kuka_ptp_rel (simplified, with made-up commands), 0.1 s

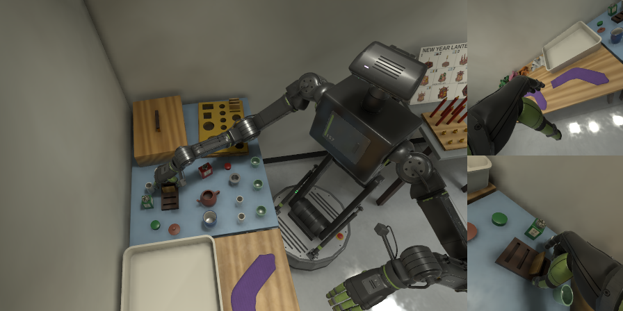R joints 41 22 -8 60 6 -67 28, 640 -398 64, 0 0 -100, 87 -49 0, 48, tips 15 4 125, 15 90 126, 6 43 74, -10 41 66, -22 39 59. L joints 47 69 -16 117 78 -91 18, 436 338 344, -1 1 -100, -96 29 1, 96, tips 15 12 123, 21 -106 124, 4 -106 125, -13 -107 122, -28 -104 102. Torso joints 461. Base. Camera 773 257 1236, -33 -43 -84, -80 60 0

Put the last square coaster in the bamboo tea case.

R: PTP_REL {A1 0.12, A2 -0.15, A3 -0.07, A4 -0.64, A5 -0.12, A6 0.51, A7 0.04}
